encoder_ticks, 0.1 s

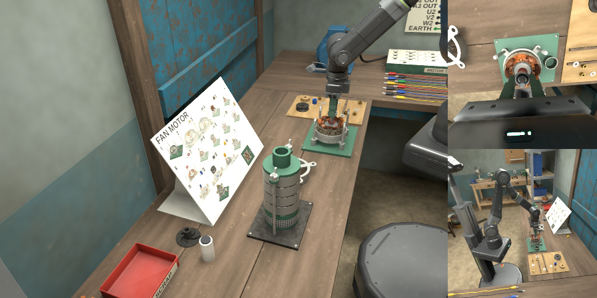R joints -37 30 107 0 43 15, 405 176 130, 1 0 -100, 38 -93 0, 31. Torso joints 470. Base. Camera -145 1156 726, 63 -54 -56, -69 -72 -9
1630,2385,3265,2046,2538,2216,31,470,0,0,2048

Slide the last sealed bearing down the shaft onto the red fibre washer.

1631,2422,3276,2048,2491,2214,21,470,0,0,2048
